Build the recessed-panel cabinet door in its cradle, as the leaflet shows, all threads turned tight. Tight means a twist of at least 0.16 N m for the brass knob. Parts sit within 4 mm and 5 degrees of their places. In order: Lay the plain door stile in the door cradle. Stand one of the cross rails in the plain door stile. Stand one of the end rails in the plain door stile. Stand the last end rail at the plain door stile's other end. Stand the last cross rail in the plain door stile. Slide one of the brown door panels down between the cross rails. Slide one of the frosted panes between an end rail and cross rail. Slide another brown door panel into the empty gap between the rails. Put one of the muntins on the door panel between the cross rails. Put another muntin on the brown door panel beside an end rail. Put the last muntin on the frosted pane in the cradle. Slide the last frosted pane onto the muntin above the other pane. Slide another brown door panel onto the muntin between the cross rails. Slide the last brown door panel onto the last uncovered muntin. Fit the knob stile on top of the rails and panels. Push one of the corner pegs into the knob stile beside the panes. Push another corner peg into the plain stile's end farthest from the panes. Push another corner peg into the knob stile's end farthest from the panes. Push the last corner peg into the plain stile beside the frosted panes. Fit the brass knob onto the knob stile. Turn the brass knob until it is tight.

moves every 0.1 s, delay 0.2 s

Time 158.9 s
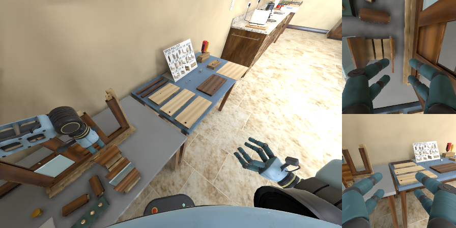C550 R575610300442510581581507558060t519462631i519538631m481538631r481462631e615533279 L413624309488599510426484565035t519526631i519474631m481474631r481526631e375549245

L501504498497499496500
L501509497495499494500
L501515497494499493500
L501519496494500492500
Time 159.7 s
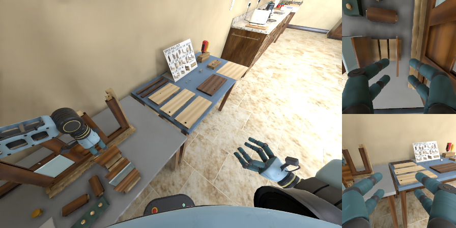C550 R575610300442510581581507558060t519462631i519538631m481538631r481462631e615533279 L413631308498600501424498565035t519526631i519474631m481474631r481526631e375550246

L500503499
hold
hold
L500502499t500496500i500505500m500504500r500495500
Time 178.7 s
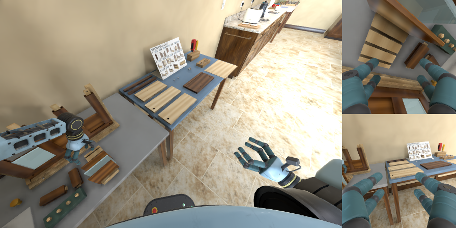C550 R575610300442510581581507558060t519462631i519538631m481538631r481462631e615533279 L382649305482594472487470406075t519546631i519455631m481454631r481546631e378559255

L463506448508469498500
L469505449511473497500
L476502450514477496500
L479498452516481497500
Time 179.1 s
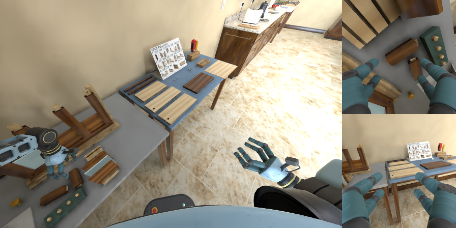C550 R575610300442509581581507558060t519462631i519538631m481538631r481462631e616533279 L368652288494596474526476407075t519546631i519455631m481454631r481546631e374558238

L481496455515485499500e507491438
L482497460513489501500
L485501469510492502500
L488505478506494502500
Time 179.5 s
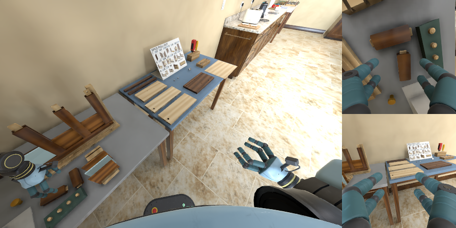C550 R575610300442510581581507558060t519462631i519538631m481538631r481462631e616533279 L360652273502600490548491413075t519546631i519455631m481454631r481546631e373554217

L492508488503497501500
L496509494
L499507498
L500504499
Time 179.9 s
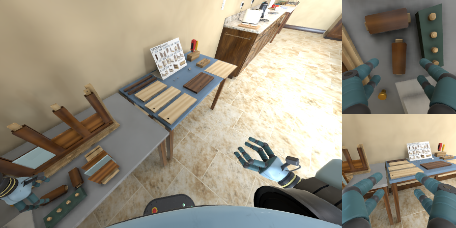C550 R575610300442510581581507558060t519462631i519538631m481538631r481462631e615533280 L356653265500600500555500417075t519546631i519455631m481454631r481546631e376552207

hold
hold
hold
hold
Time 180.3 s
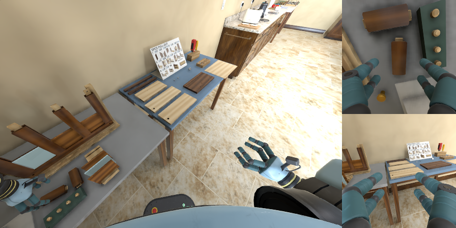C550 R575610300442510581581507558060t519462631i519538631m481538631r481462631e615533279 L355655264500600500555500417075t519546631i519455631m481454631r481546631e375552208

hold
L501500500
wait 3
L500502500t500495500i500505500m500506500r500494500
L500506500
L500513500t500495500m500506500
L501518499t500495500i500505500m500506500r500495500
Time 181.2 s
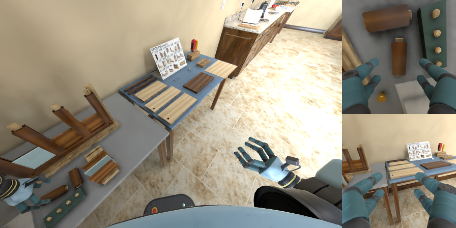C550 R575610300442510581581507558060t519462631i519538631m481538631r481462631e615533279 L355655264500600500555500417071t519544631i519456631m481457631r481543631e375552208

L501524499t500495500i500505500m500506500r500495500
L500526499t500495500i500505500m500505500r500495500
L500525499t500495500i500505500m500505500r500495500
L501520500t500495500i500505500m500505500r500495500
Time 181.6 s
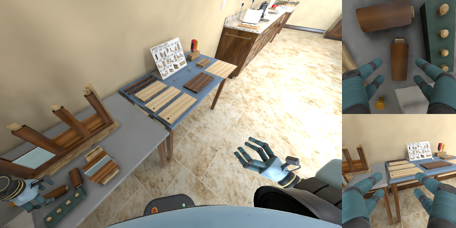C550 R575610300442510581581507558060t519462631i519538631m481538631r481462631e615533279 L355662264500600500555500417059t519537631i519462631m481463631r481538631e374553212

L501514499t500495500i500505500m500505500r500495500
L501508499t500495500i500505500m500505500r500495500
Lt500495500i500505500m500505500r500495500
Lt500495500i500505500m500505500r500495500
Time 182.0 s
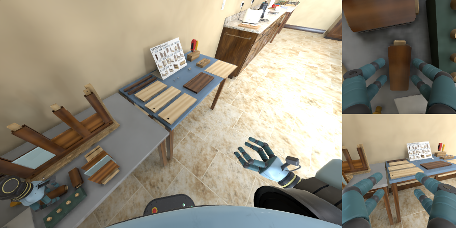C550 R575610300442510581581507558060t519462631i519538631m481538631r481462631e615533279 L355669264500600500555500417048t519532631i519467631m481469631r481532631e373555218

Lt500495500i500505500m500505500r500495500
Lt500495500i500505500m500505500r500495500
Lt499500500i500505500m500499500r500495500
Lt500490497i500516496m500515496r500485496
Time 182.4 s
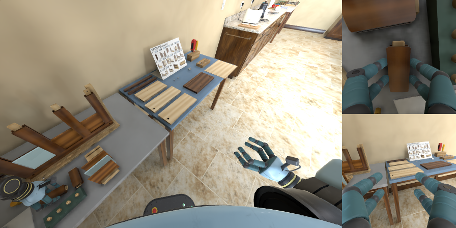C550 R575610300442510581581507558060t519462631i519538631m481538631r481462631e615533279 L355669264500600500555500417038t519526631i519472631m481473631r481527631e373556218

L500498499t500480492i500531487m500531487r500470488
L500496499t500471487i500542477m500543477r500460478
L500489500i500541478m500541478
L501482502501499501500t500473489r500461479
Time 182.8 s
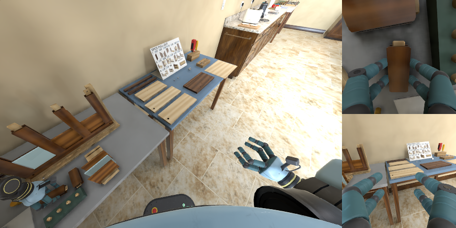C550 R575610300442510581581507558060t519462631i519538631m481538631r481462631e615533279 L355669264500600500555500417034t519524630i519474631m481475631r481525631e373556218

L501471507502499503500t500474489
L502462515504498507500
L503454526507498512500
L504449536510497517500
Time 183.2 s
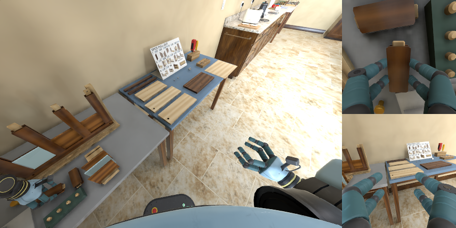C550 R575610300442510581581507558060t519462631i519538631m481538631r481462631e615533279 L355662266498600501556502417033t519524630i519474631m481475631r481524630e374554214

L504447545514496522500
L505447550516495525500
L507448551519495527500
L508449550521495528500
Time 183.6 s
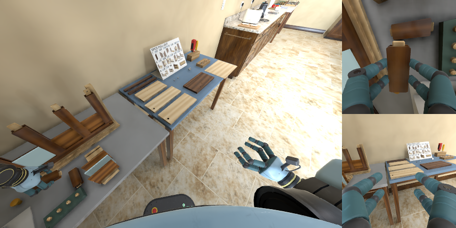C550 R575610300442510581581507558060t519462631i519538631m481538631r481462631e615533279 L356645278478597512556523421033t519524630i519474631m481475631r481524630e375551208

L509450547524496529500
L510451545526496528500
L511453541527497527500
L512454537528498526500
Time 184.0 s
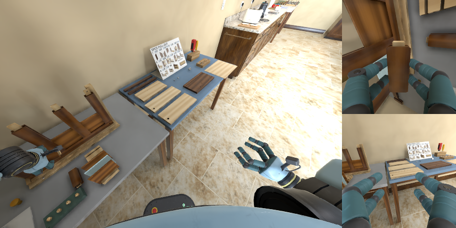C550 R575610300442510581581507558060t519462631i519538631m481538631r481462631e615533279 L357628295447579531547558433033t519524630i519474631m481475631r481524630e375551210

L513455532529499525500
L513455528530500524500
L513453524531502521500
L512451521530504519500
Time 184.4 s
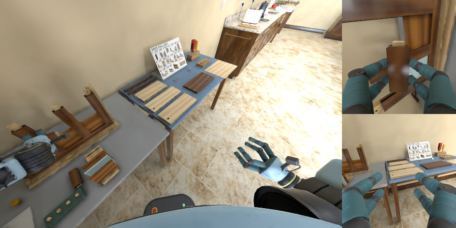C550 R575610300442510581581507558060t519462631i519538631m481538631r481462631e615533279 L360612308427546550526587458033t519524630i519474631m481475631r481524630e373553217

L508452518527505515500
L503457517522504512500
L495469518515503508500
L488480519510503505500
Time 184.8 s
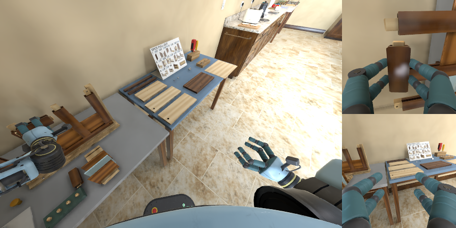C550 R575610300442510581581507558060t519462631i519538631m481538631r481462631e615533279 L363595316423512562506599489033t519524630i519474631m481475631r481524630e373554222

L484490518
L483496515
L486499511
L490500507
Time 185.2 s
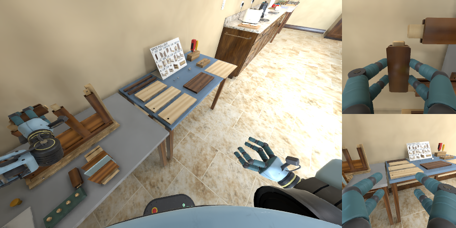C550 R575610300442510581581507558060t519462631i519538631m481538631r481462631e615533279 L359588323424500565500600500033t519524630i519474631m481475631r481524630e373555224

L495500504
hold
hold
hold
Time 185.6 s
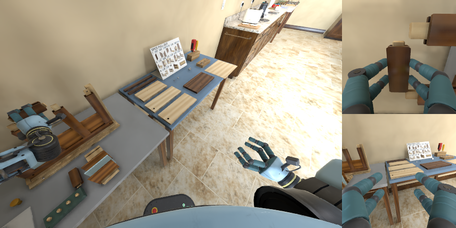C550 R575610300442510581581507558060t519462631i519538631m481538631r481462631e615533279 L356588326424500565500600500033t519524630i519474631m481475631r481524630e373555225

hold
hold
L500499498
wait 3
L500500499
L500502500
L500504501500499501500
L500505501
L500506500
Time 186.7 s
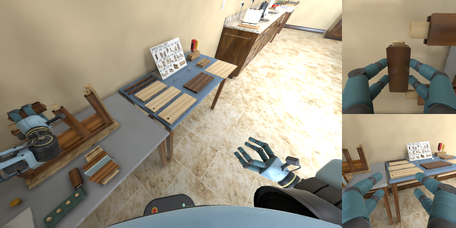C550 R575610300442510581581507558060t519462631i519538631m481538631r481462631e615533279 L356588326424500565500600500033t519524630i519474631m481475631r481524630e372555225

L501507499
L501507499
L500507499
L500506499
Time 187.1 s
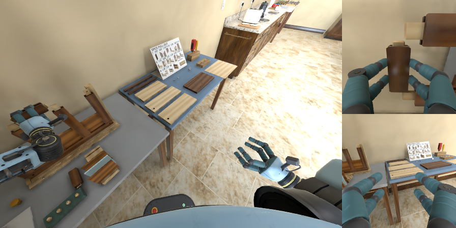C550 R575610300442510581581507558060t519462631i519538631m481538631r481462631e615533279 L356590326424499565499600500033t519524630i519474631m481475631r481524630e373556227

L500506499
L500507499
L500507499
L501507499
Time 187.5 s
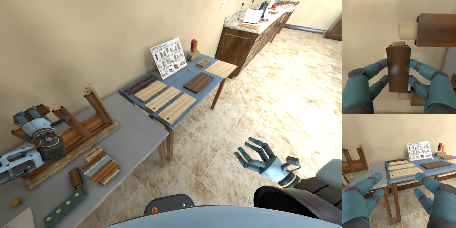C550 R575610300442510581581507558060t519462631i519538631m481538631r481462631e615533279 L356593326424499565499600500033t519524630i519474631m481475631r481524630e373556228

L501506498
L500506498t500475490i499541477e500500506
L500506499e500499505
L500506499e500499506
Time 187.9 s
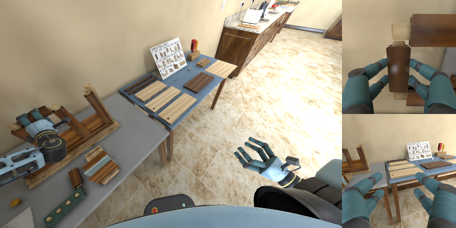C550 R575610300442510581581507558060t519462631i519538631m481538631r481462631e615533279 L356595326424499565499600500033t519524630i519474631m481475631r481524630e373557229

L500507499
L500507499
L500506499
hold
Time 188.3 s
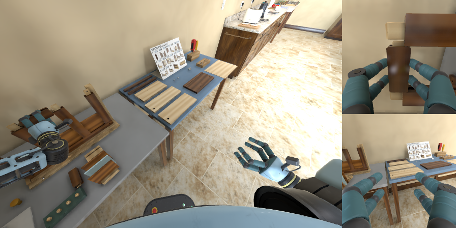C550 R575610300442510581581507558060t519462631i519538631m481538631r481462631e615533279 L356598326424499565499600500033t519524630i519475631m481475631r481524630e373557231

hold
hold
hold
L500503499
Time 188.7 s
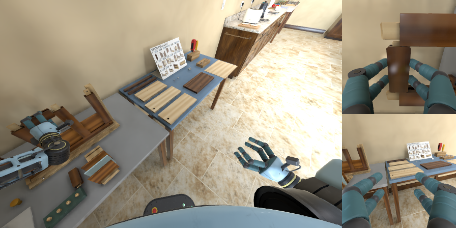C550 R575610300442510581581507558060t519462631i519538631m481538631r481462631e615533279 L356599326424499565499600500033t519524630i519475631m481475631r481524630e373557232

L500509499
L500518499
L501527499
L500533499
L501537499
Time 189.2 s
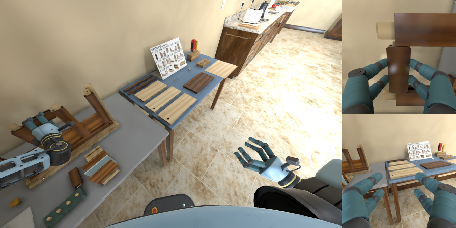C550 R575610300442510581581507558060t519462631i519538631m481538631r481462631e615533279 L356602326424499565499600500033t519524630i519475631m481475631r481524630e373558233

L501537499i499541477m499541477
L501534499
L500527499
L500519499
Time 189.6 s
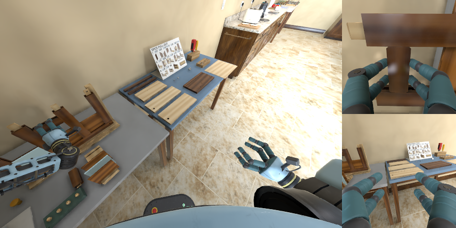C550 R575610300442510581581507558060t519462631i519538631m481538631r481462631e615533279 L356614326424499565499600500033t519524630i519475631m481475631r481524630e374563240

L500511498
hold
hold
hold
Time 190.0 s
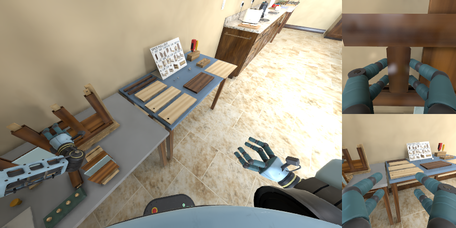C550 R575610300442510581581507558060t519462631i519538631m481538631r481462631e615533279 L356622326424499565499600500033t519524630i519475631m481475630r481524630e376566243

hold
Lt500487497i499523492m499523492r499479493
Lt500499500i500500499m500499500r500499500
Lt500502500i500498500m500498500r500502500
Lt500503500i500497500m500497500r500503500
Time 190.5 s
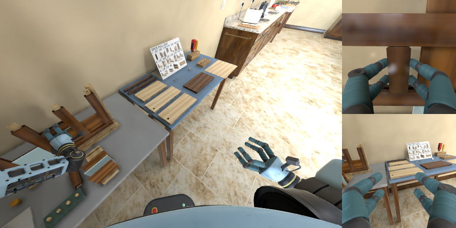C550 R575610300442510581581507558060t519462631i519538631m481538631r481462631e615533279 L356622326424499565499600500034t519525630i519474631m481475631r481525631e376566243

Lm500498500
hold
L502499498499500499500i500499500
L504499497498500497500
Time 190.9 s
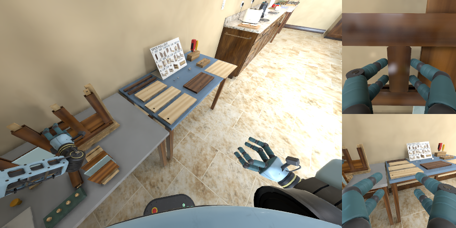C550 R575610300442510581581507558060t519462631i519538631m481538631r481462631e615533279 L356622326424499565499600500040t519528631i519471631m481471631r481528631e376566243

L504502496497500497500
L503508497498500497500
L502513498
L501516498
